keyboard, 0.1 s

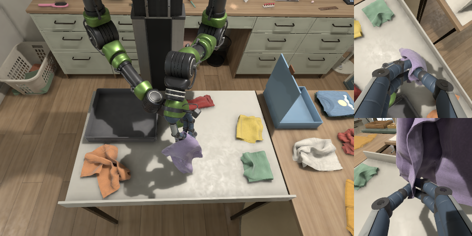R 76 741 355, 40 48 -78, -89 1 -45, 0, tips 0 -6 146, 12 5 148, -12 4 147. L 47 600 330, 30 91 -28, -61 -5 -79, 0, tips 0 5 147, 12 -7 148, -12 -7 148. Base. Camera 868, 3 83 55, 100 -3 0

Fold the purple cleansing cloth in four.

R> a9 r1 w1 k1 q1 j3 L> d3 e3
